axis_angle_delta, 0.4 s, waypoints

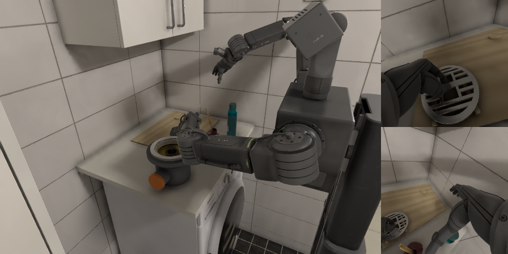R 464 -302 1218, 29 18 -94, 51 -86 0, 81, tips 12 -31 89, 18 110 90, 4 110 91, -10 111 87, -26 105 70. L 606 -188 930, 6 -42 -91, -99 -13 -1, 0, tips 14 -34 103, 14 -47 104, 6 -37 54, -8 -33 49, -18 -34 44. Base. Camera 66 705 1538, 42 -78 -46, -89 -46 -3

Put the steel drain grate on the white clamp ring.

right position: 0.1 0.0 0.0; rotation: -0.98 0.19 -0.03 0.1; thumb: 0.0 0.0 0.0; middle: 0.0 0.0 0.0; ring: 0.0 -0.1 0.0; little: 0.0 0.0 0.0
left position: 0.0 0.1 3.8; rotation: 0.58 0.81 0.05 0.2; thumb: 0.3 -2.7 -1.6; index: 0.6 2.6 -1.6; middle: 0.0 -0.1 -0.2; ring: 0.0 -0.1 -0.1; little: 0.0 0.0 0.0
base: 0.0 0.0 0.0
